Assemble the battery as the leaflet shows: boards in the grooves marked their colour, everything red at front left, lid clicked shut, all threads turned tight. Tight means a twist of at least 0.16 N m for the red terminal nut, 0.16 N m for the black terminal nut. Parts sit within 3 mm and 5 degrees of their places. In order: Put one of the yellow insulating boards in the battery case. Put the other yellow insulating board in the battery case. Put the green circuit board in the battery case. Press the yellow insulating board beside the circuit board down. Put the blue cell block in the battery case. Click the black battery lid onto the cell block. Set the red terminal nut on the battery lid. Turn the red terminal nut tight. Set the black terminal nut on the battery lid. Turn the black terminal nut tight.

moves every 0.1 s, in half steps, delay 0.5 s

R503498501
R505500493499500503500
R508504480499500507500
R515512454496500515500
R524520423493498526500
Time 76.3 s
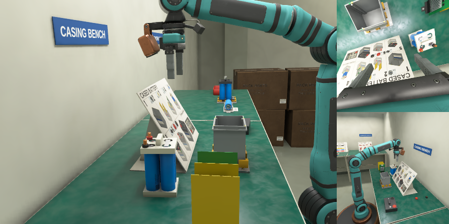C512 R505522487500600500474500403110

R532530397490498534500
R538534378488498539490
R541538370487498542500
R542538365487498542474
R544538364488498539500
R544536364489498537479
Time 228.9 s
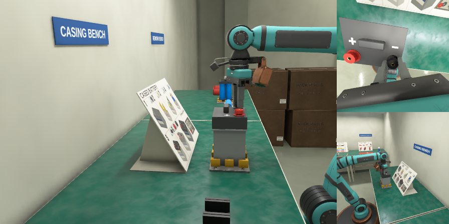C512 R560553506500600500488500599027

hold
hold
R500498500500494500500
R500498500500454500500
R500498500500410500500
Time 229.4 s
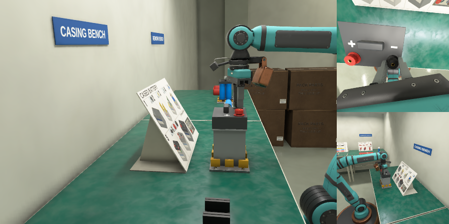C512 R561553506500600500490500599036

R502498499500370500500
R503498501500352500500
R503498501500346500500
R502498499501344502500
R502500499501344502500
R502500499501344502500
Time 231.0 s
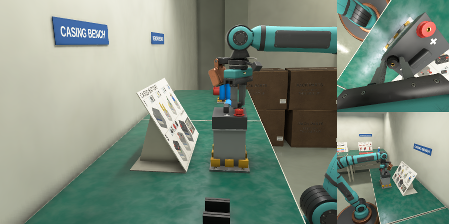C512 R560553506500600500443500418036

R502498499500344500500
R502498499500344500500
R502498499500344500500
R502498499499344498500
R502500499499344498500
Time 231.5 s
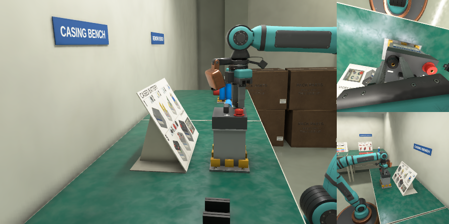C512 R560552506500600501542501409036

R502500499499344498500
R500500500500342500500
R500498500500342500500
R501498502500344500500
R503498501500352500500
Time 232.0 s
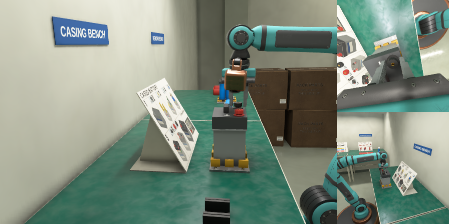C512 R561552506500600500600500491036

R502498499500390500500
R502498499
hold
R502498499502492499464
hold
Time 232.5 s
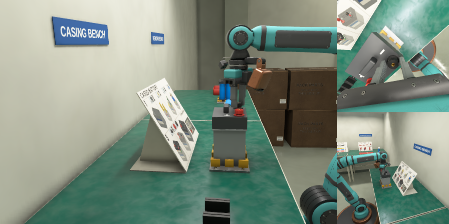C512 R560553507500600500558500581036

hold
hold
R502498499500508500500
R502498499500546500500
R502498499500592500500
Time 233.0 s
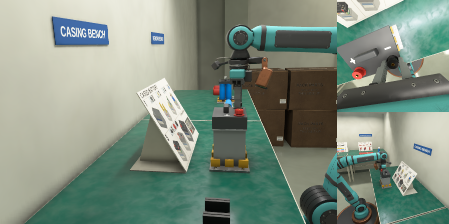C512 R560553506500600500533500594027

R502498499500630500500
R502498499500648500500
R502498499500654500500
R502498499500656500500
R502498499500656500500
R502498499500656500500
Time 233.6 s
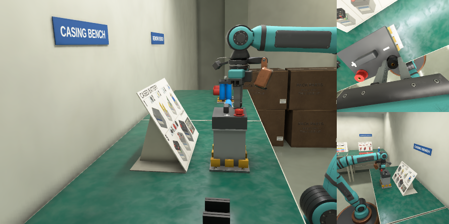C512 R560553506500600500557500582027

R502498499500656500500
R502498499500656500500
R502498499500658500500
R502498499500658500500
R500498500500658500500
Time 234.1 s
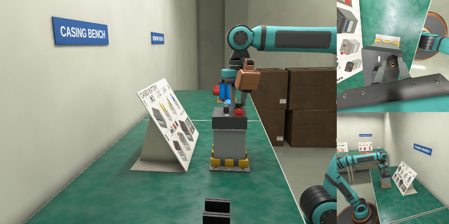C512 R561553507500600500600500495027

R500498500500656500500
R500498500500656500500
R500498500501656502500
R500498500501656502500
R500498500501656502500
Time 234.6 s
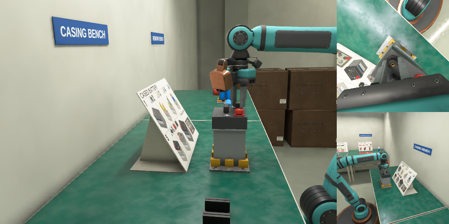C512 R561553506500600500545500411027

R500498500500656500500
R500498500500656500500
R500498500500656500500
R500498500500656500500
R500498500500658500500
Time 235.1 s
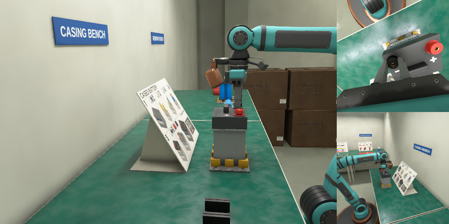C512 R561553506500600500446500416027

R502498499500658500500
R502498499500658500500
R502498499500656500500
R502498499500656500500
R502498499500648500500
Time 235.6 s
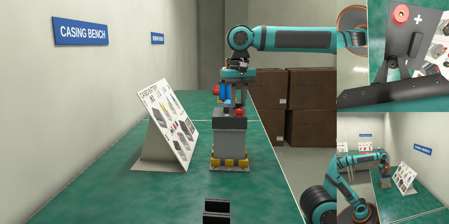C512 R561553506500600500400500504027

R502498499500610500500
R502498499500564500500
hold
R502498499500508500500
hold
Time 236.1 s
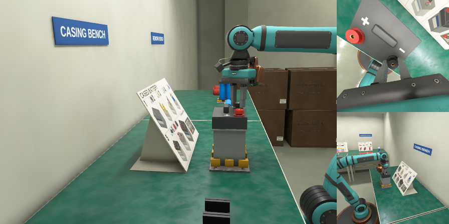C512 R560553506500600500454500589027

hold
R502498499500500500510
R502498499500500500509
hold
hold
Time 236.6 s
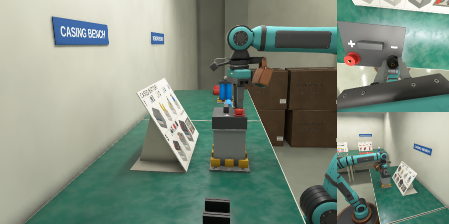C512 R560553506500600500490500600027

R500498500500492500500
R500498500500454500500
R502498499500408500500
R503500501500370500500
R503500501500352500500
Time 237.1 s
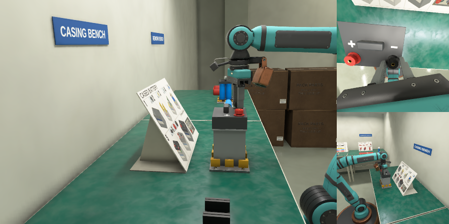C512 R561553506500600500490500600036

R502500499500346500500
R502498499500344500500
R502498499500344500500
R502498499501344502500
R500498500501344502500
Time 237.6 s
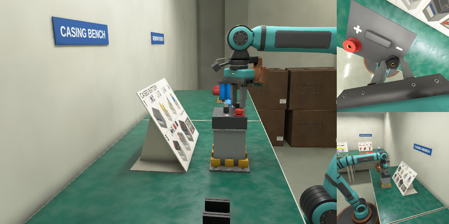C512 R561553507500600500439500579036

R502498499501344502500
R502498499500344500500
R502498499500344500500
R502498499500344500500
R502498499500344500500
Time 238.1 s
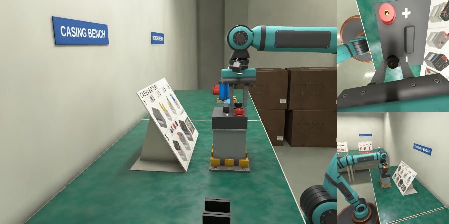C512 R560553506500600500401500487036

R503498501500344500500
R503498501500344500500
R501498502500344500500
R500498500498344501500
R500500500500344500500
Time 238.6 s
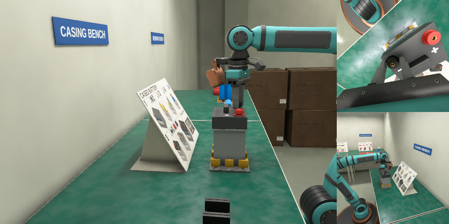C512 R560553506500600500461500408036

R502500499500342500500
R502500499500342500500
R502498499499344498500
R502498499499344498500
R502498499499344498500
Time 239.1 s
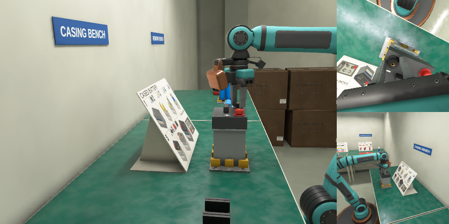C512 R560553507500600500560500420036

R502498499500344500500
R502498499500344500500
R500498500500344500500
R500498500500350500500
R500498500500390500500
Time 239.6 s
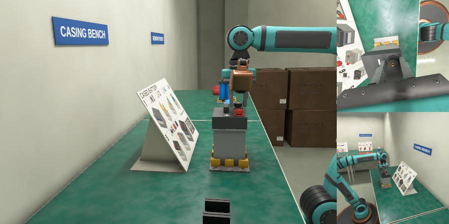C512 R561553506500600500599500512036

R502498499500436500500
hold
R502498499500492500464
hold
hold
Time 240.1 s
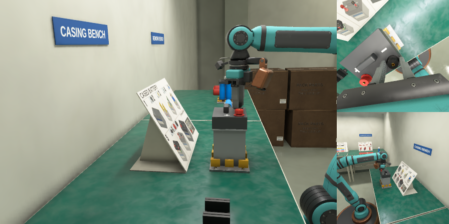C512 R560553506500600500544500590036

hold
R502500499500508500500
R502500499500546500500
R502500499500592500500
R502500499500630500500
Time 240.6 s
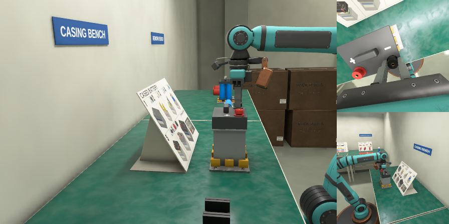C512 R560553506500600500533500594027

R502500499500648500500
R502500499500654500500
R502500499500656500500
R502500499500656500500
R502500499500656500500
R502500499500656500500
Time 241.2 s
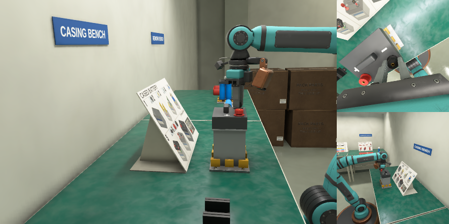C512 R561553506500600500572500570026

R502500499500656500500
R502500499500656500500
R502500499500658500500
R502500499500658500500
R502500499500658500500
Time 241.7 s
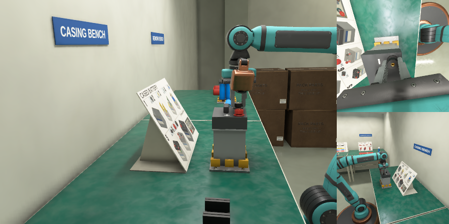C512 R561553506500600500597500474026

R500500500500656500500
R500500500500656500500
R500500500500656500500
R502500499500656500500
R502500499500656500500
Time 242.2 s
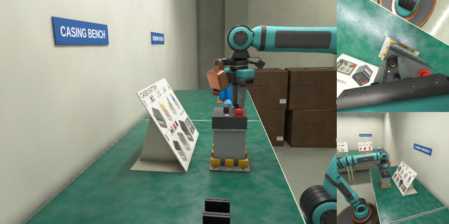C512 R561553506500600500526500403026

R502500499500656500500
R500500500502656499500
R500500500502656499500
R502500499500656500500
R502500499500658500500
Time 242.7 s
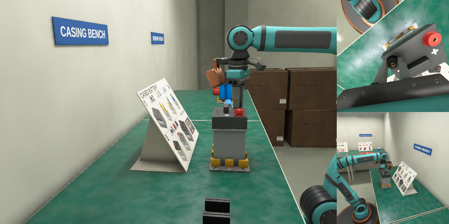C512 R561553506500600500430500429026

R502500499500658500500
R502500499500658500500
R502500499500656500500
R502500499500648500500
R502500499500610500500
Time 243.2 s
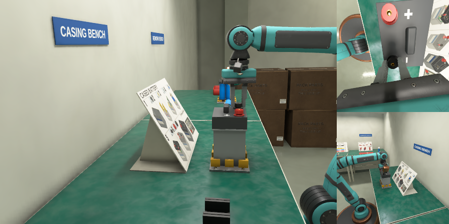C512 R561553506500600500403500525026

hold
hold
R502498499500508500500
hold
hold
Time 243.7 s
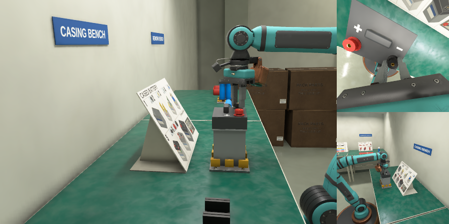C512 R561553506500600500472500596026

R502498499500500500510
hold
hold
hold
R500500500500494500500
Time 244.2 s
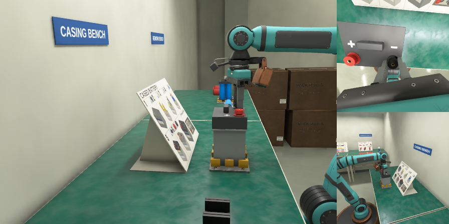C512 R561553506500600500490500600026

R500500500500458500500
R500500500500414500500
R502498499500378500500
R502498499500362500500
R502498499500356500500
R503498501500356500500
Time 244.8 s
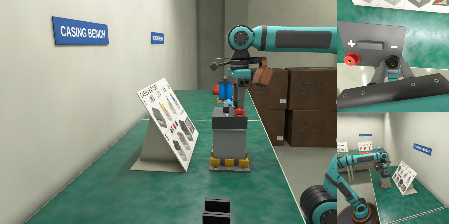C512 R561553506500600500489500599036

R503498501500354500500
R502498499500354500500
R502498499500354500500
R502498499501354502500
R502498499501356502500
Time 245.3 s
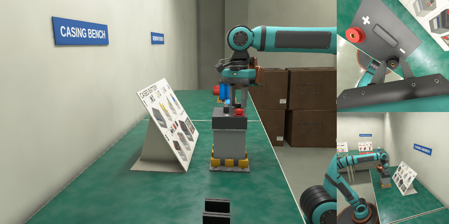C512 R560553506500600500421500562036

R502498499501356502500
R502498499500356500500
R500498500500354500500
R500498500500354500500
R500500500500354500500
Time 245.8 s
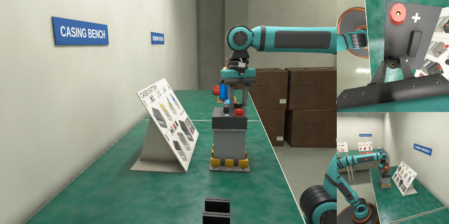C512 R560553506500600500405500469036

R503500501500354500500
R503500501500354500500
R503498501500354500500
R502498499500354500500
R502498499500356500500
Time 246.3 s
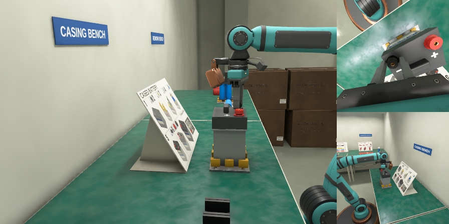C512 R560553506500600500471500404036

R502498499499362498500
R502498499499398498500
hold
R500498500500476500500
R502498499500492500464
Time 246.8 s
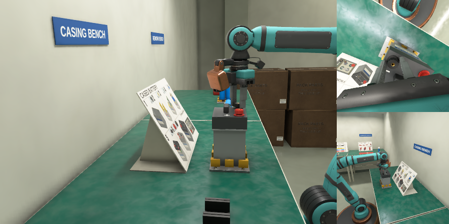C512 R560553507500600501563501422036

hold
hold
hold
R502498499500508500500
R502498499500544500500
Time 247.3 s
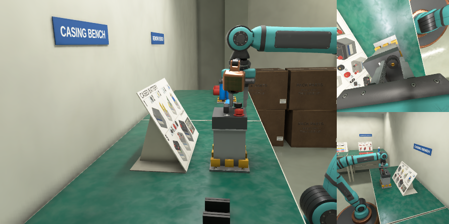C512 R560553506500600500594500466035

R502498499500586500500
R502498499500620500500
R502498499500636500500
R502498499500642500500
R502498499500644500500
R502498499500644500500
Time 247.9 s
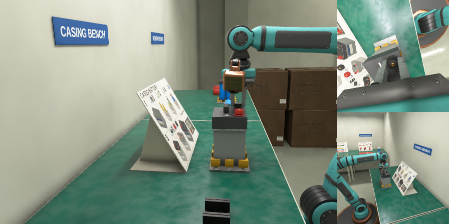C512 R560553506500600500591500458026

R502498499501644502500
R502498499501644502500
R502498499501644502500
R502498499500646500500
R502498499500646500500
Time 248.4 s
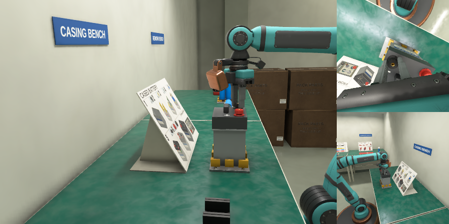C512 R560553506500600500523500403026

R502498499500646500500
R502498499500644500500
R502498499500644500500
R502498499500644500500
R502498499500644500500
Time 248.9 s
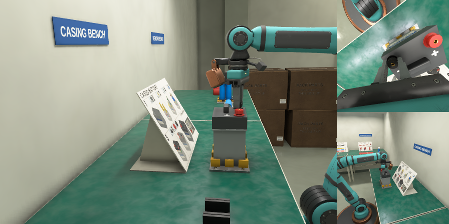C512 R560553507500600500433500425026

R502498499500644500500
R502498499500644500500
R502498499500638500500
R502498499500604500500
hold
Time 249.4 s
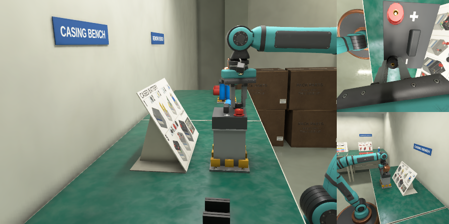C512 R560553507500600500401500512026

hold
hold
hold
R502498499500502500500
hold
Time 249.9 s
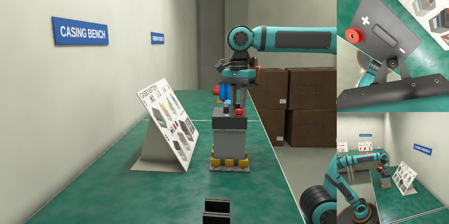C512 R560553506500600500445500583028

hold
R502498499500500500510
R502498499500500500509
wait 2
R502500499500494500500
R502500499500454500500
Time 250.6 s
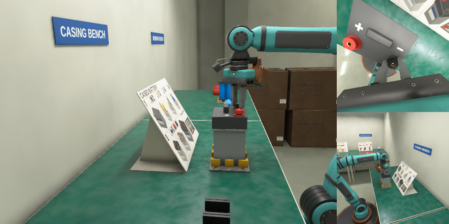C512 R560553506500600500450500587028

R502500499500410500500
R500498500500372500500
R501498502500354500500
R501498502500346500500
R502498499500344500500
R502498499500344500500
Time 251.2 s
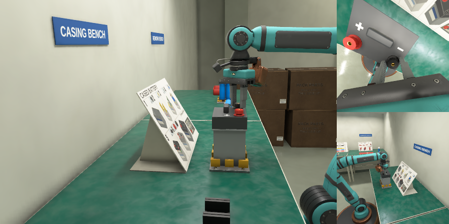C512 R561553506500600500442500582036

R502498499501352502500
R502498499501392502500
R502498499501436502500
hold
R502498499500492500464
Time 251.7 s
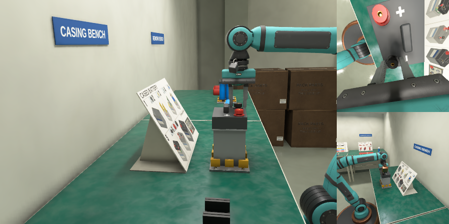C512 R560553507500600500400500498036

hold
hold
hold
R502498499500508500500
R502498499500544500500
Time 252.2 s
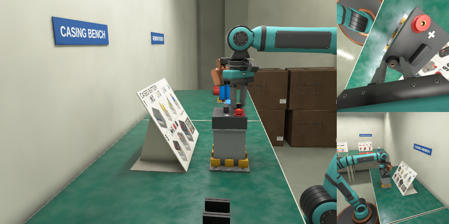C512 R560553506500600500418500443036

R502498499500586500500
R500498500500624500500
R500498500500640500500
R502500499500646500500
R502500499500648500500
R502500499500648500500
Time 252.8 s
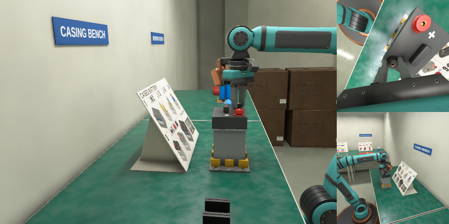C512 R561553506500600500413500451027

R502498499500642500500
R502498499500604500500
R502498499500562500500
hold
hold
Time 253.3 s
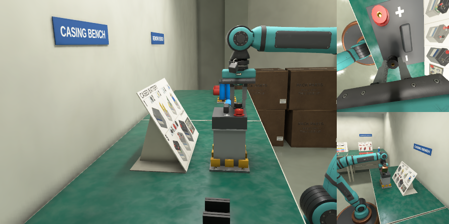C512 R561553506500600500408500539028

hold
hold
R502498499500500500510
R502498499500500500509
hold
